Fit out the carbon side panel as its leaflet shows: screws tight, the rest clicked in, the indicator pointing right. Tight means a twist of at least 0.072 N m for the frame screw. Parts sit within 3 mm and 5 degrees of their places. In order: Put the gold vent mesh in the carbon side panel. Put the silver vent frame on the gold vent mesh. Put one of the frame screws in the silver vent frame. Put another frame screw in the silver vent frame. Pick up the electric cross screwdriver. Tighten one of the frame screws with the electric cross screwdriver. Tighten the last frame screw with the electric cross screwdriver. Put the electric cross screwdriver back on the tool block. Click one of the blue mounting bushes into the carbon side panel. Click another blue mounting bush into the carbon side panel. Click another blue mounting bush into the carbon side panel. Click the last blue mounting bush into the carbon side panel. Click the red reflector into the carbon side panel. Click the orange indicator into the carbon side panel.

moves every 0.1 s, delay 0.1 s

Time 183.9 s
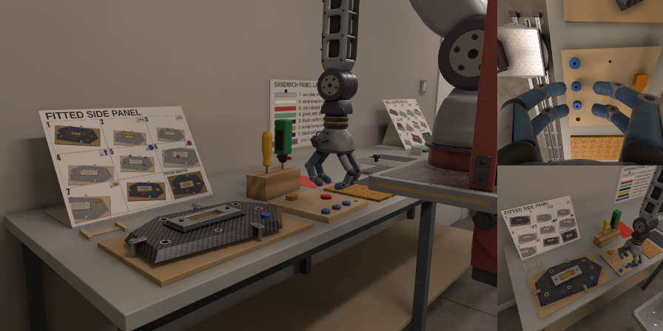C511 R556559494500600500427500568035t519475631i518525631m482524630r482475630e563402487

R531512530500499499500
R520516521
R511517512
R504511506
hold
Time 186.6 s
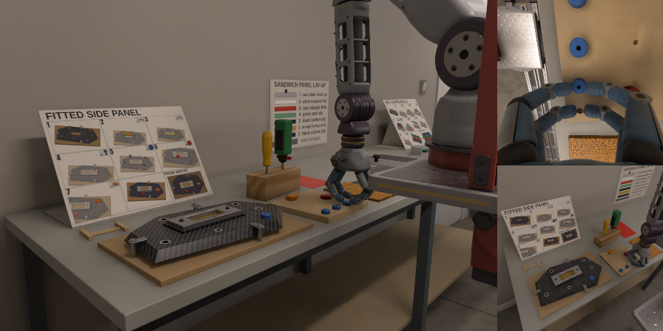C511 R566571503500600500427500568016t519483630i518515630m482512628r482488628e567413503

R497477497t500506497i500491496m500496499r500504499
R490472491t500507497i500490496m500496499r500504499
R479471483t500508496i500489495m500496498r500504498
R468477474
R461485468t500509495i500487493m500497498r500503498
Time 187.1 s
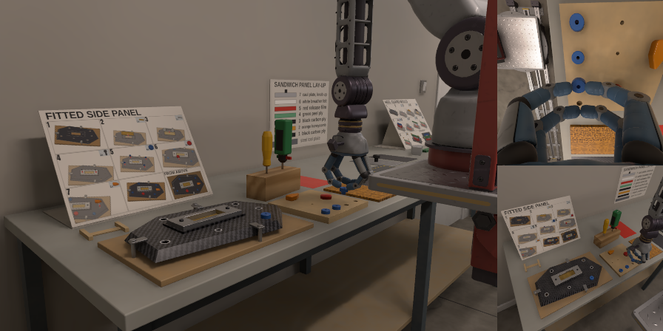C511 R560559498500600500426500568015t519483631i518514631m482507627r482493627e565401488

R457492466500501500500t500508496i500489495m500499500r500502500
R456496466t500507497i500490496m500501501r500500501
R455499466t500506497i500492497m500502502r500498502
R455500465t500505497i500494496m500503501r500497501
R456500464t500504498i500494497m500503502r500497502
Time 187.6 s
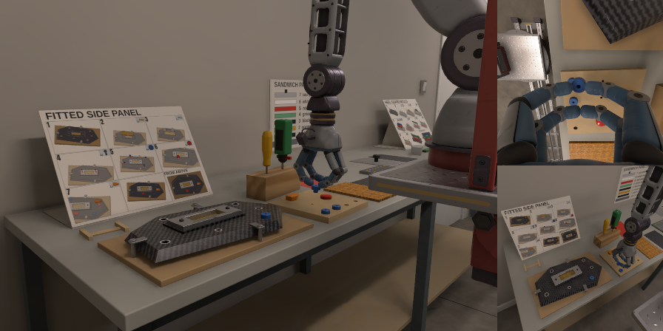C511 R538556481500600500427500568015t519483632i518514632m482508628r482492628e550400469

R457500464499501500500t500503498i500495497m500503501r500497501
R457500464i500496498m500503501r500497501
R456500464
R456500465m500501500r500499500
R456500465499501501500t500505497i500492496m500497499r500503499
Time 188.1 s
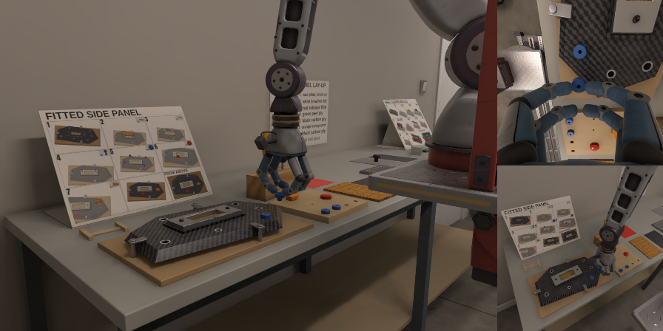C511 R515556462501600500428500569015t519483631i518515631m482512629r482488629e539403453

R457500465t500507496i500490494m500495497r500505497
R457499465t500508496i500488494m500494497r500507497
R457500465t500507496r500504498
R457500465i500489495m500499500r500501500
R457500465t500506497i500490495m500500501r500499501
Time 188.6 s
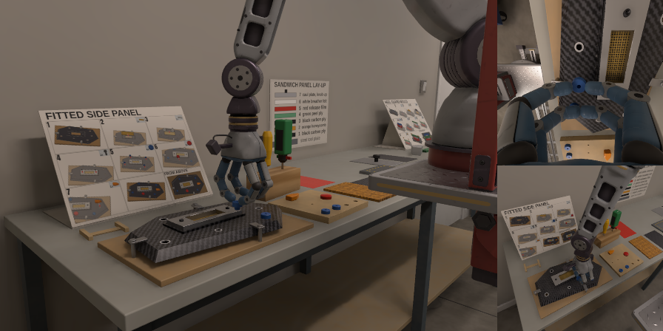C511 R492556444500600500428500570015t519483631i518515632m482507627r482493627e531408439

R456500465500501501500t499505497i500492495m500502501r500498501
R458501466t499504498i500493496m500503501r500497501
R462503468t500503498i500494497m500503502r500497502
R468505474499500500500i500495497m500503501r500497501
R476508481m500502501
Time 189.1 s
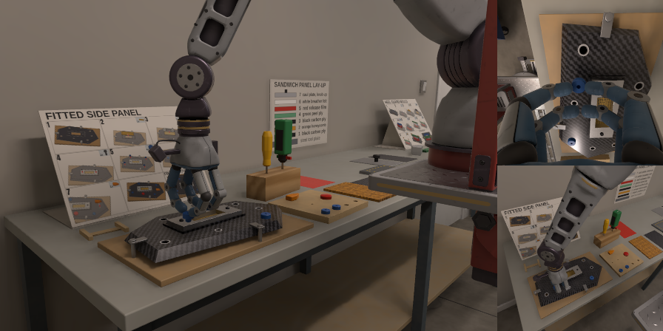C511 R470557426500600500429500570015t518483631i518514631m482510629r482490629e523416429

R486507489
R494504495t500505497i500493496m500499499r500501499
Rt500506497i500491495m500496498r500504498
Rt500507497i500490495m500495498r500505498
Rt500508496i500489494m500495498
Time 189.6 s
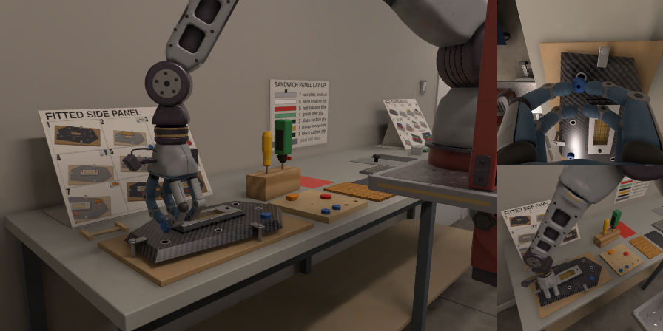C511 R465559422500600500429500570015t519483631i518514631m482509628r482491628e521419427

R499503501t500507496m500498499
R498510502t500506496i500491495m500501500r500499500
R498513502t499505497i500493496m500502501r500498501
R499511501t499504498i500494497m500503502r500497502
R500509500
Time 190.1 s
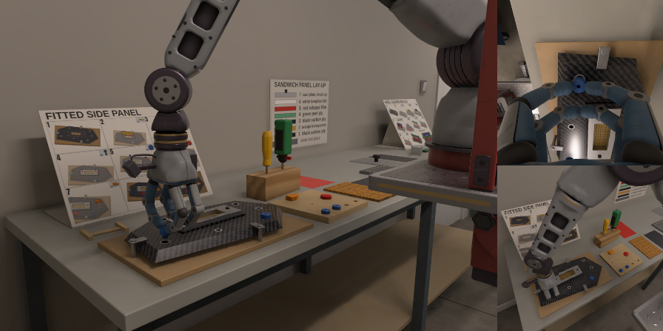C511 R464563423500600500429500570015t518483631i518514631m482508628r482492628e518422427

R500508500i500495497m500503501r500497501
R500507500t500503498i500495498
R500507500i500496498
R500508500t500504498i500494497m500499500r500501500
R500511500t500506498i500491496m500496498r500504498
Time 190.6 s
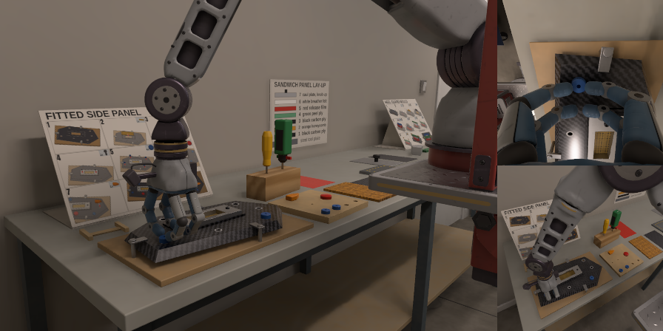C511 R464566423500600499429500570016t518483630i518514630m482511629r482488629e517424427

R501511500t500507498i500489496m500494497r500506497
Rt500508498
R501507500i500487496m500496498r500504498
R501502500t500509498i500487495m500497498r500504498
R501499500i500486495m500496498
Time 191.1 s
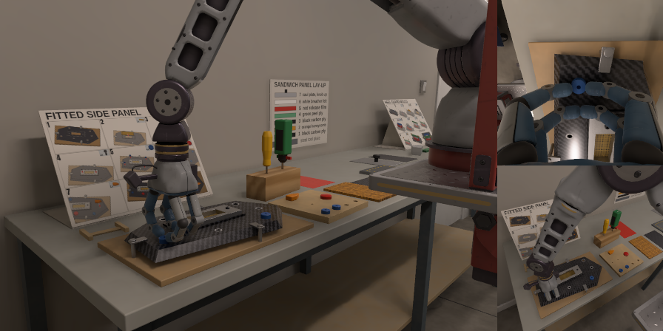C511 R464566423499600499429500570016t518483629i518515630m482506627r482493627e517424427

R500496500t500510496i500485493r500504498
R500496500t501508496i500486493m500497499r500503499
Rt501507496i500489494m500500501r500500501
Rt500505497i500491495m500502501r500498501
Rt500504497i500493496m500503501r500497501
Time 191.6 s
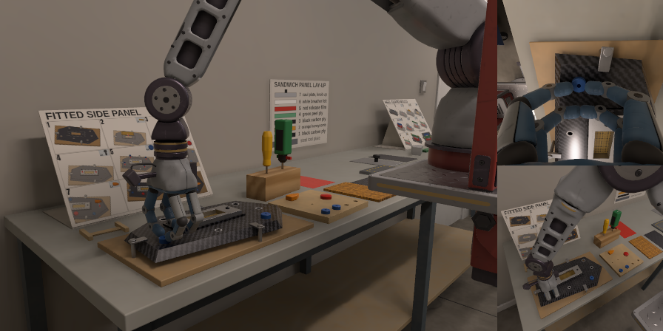C511 R464565423500600500429500570015t519483631i518514632m482507628r482493628e517424427

Ri500494496m500503501r500496501
Rt500502499i500497498m500501500r500499500
R500499500t500500501i500499500m500498500r500502500
Rt500499500i500501500m500499499r500502499
R500501500r500501500
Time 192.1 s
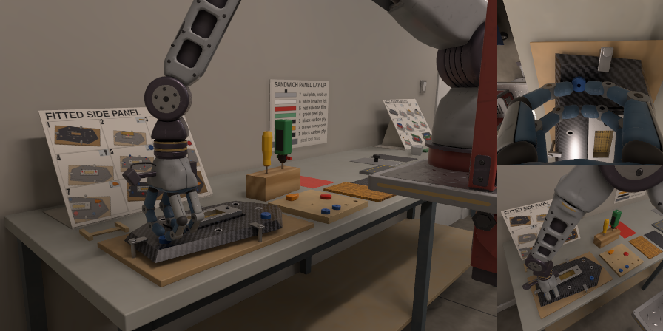C511 R464565423500600500429500570015t519483632i518515632m482508628r482492628e517424427

R500500500t500498500i500502500m500501500r500499500
R500497500t500497499i500504499m500508501r500492501
R503490502t500495499i500507499m500512502r500488502
R507484507t500492499i500509499m500514502r500486502
R515483515t500494500m500511501r500490501
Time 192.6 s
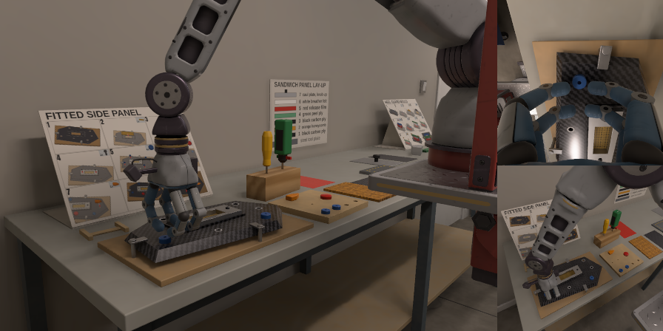C511 R466561424500600500429500570028t519477631i518521631m482518629r482481630e520421428

R525487526t500498500m500507501r500494501
R533492534
R538496538
R539499539501499500500r500499500
R540500539
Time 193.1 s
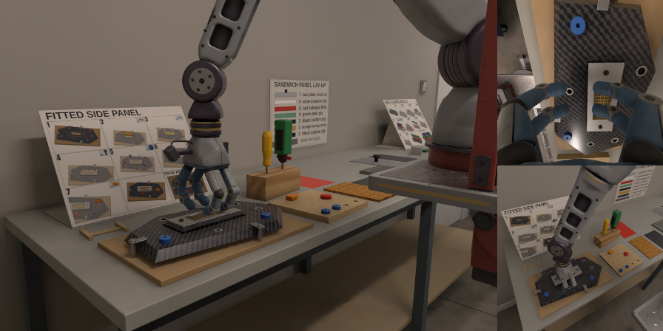C511 R483557441499600500429500570034t519475631i518525631m482525630r482476631e527411438

R540500538
R541500538
R542501537
R542500536500499499500
R543500535
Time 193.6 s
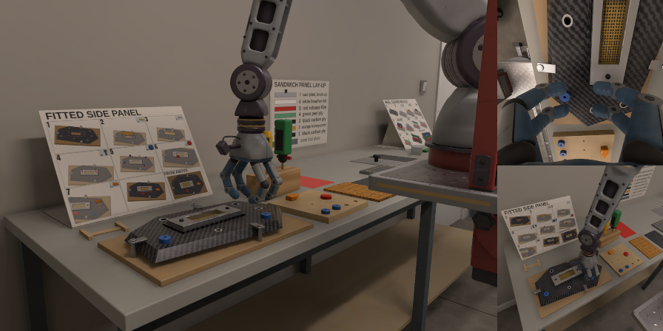C511 R504558460500600499428500569034t519475631i518525631m482525630r482475631e535405453

R544500534
R546500532
R546500531501499500500
R547500530
R547501529
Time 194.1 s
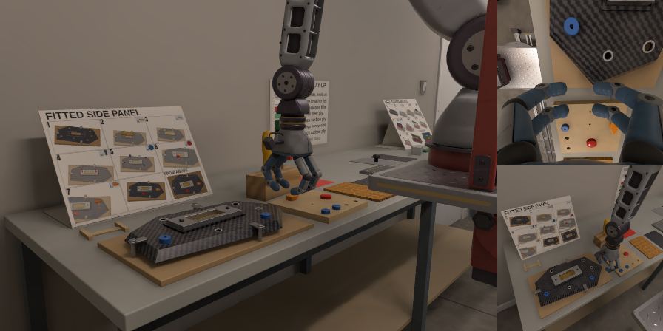C511 R528557477499600500427500568034t519475631i518525631m482525630r482475631e546402468

R548501529
R548503529
R546507527500499499500
R541512524
R532517518
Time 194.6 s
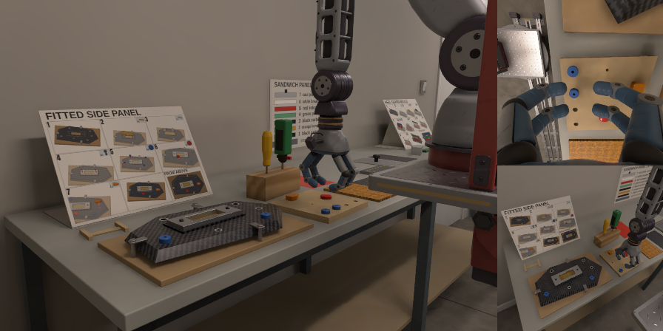C511 R552560491500600500426500568034t519475631i518525631m482525630r482475631e558403485

R519520512
R508516506
R503508502
hold
hold
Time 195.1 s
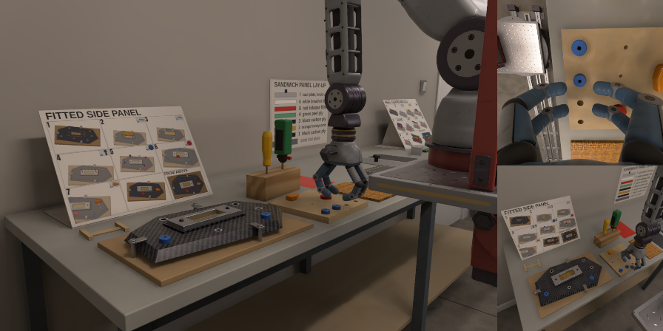C511 R558567494500600500426500568034t519475631i518525631m482525630r482475631e559409494

hold
R500507500i500499500r500501500
R500514501t500503499i500495498m500496499r500504498
R500515501t500501500i500498500m500499500r500501500
R500510500t500502499i500497499m500498499r500502499
